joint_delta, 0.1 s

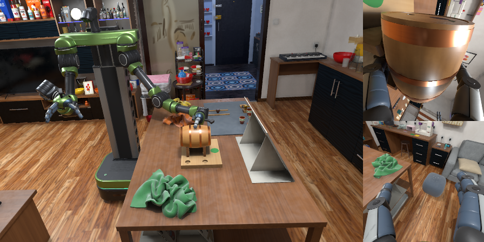R joints -12 39 99 50 -88 63, 748 40 1097, 84 39 -39, 48 -86 17, 126, tips 0 -75 146, 12 74 147, -12 74 147. L joints 55 39 53 109 -65 89, 657 676 922, 90 -21 -38, 39 1 92, 126, tips 0 75 146, 12 -74 147, -12 -74 147. Torso joints 496. Base. Camera 1754 681 1552, -89 -6 -44, -4 100 -6

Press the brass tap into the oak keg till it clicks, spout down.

R500500501500500500500t500500500i500500500m500500500 L516485538489491529500t500500500i500500500m500500500 B500500500
